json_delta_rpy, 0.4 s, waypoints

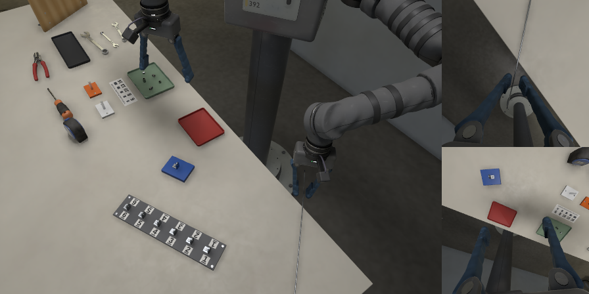R 456 -184 236, 0 0 -100, 0 -100 0, 124. L 538 260 3, 18 4 -98, 17 -98 0, 18. Camera 1027 207 777, -56 -23 -79, -37 93 0

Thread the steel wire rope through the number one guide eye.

{"right": {"position": {"x": -0.1, "y": 0.1, "z": 0.1}}, "left": {"position": {"x": -0.6, "y": -0.3, "z": -4.1}, "rotation": {"roll": 0.0, "pitch": 0.1, "yaw": -0.2}}}
